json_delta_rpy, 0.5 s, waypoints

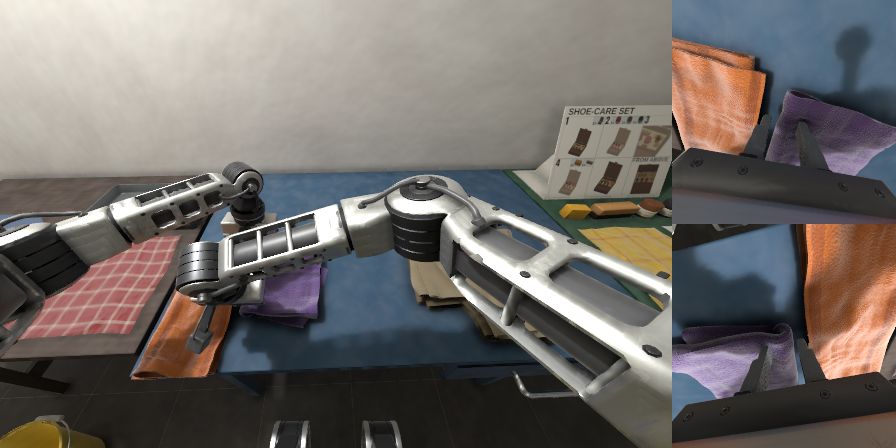R 344 192 833, 26 9 -96, -5 100 8, 35. L 455 197 832, -18 7 -98, 4 -100 -8, 35. Base. Head 0 45. Camera 121 0 1288, 71 0 -71, 0 -100 0

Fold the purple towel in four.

{"right": {"position": {"x": 1.0, "y": -23.4, "z": 80.7}, "rotation": {"roll": -3.2, "pitch": 0.0, "yaw": -0.2}, "grip": 0.35}, "left": {"position": {"x": 1.1, "y": -23.2, "z": 80.2}, "rotation": {"roll": -3.2, "pitch": -0.3, "yaw": 0.1}, "grip": 0.34}, "head": {"pan": 0.0, "tilt": -0.1}}
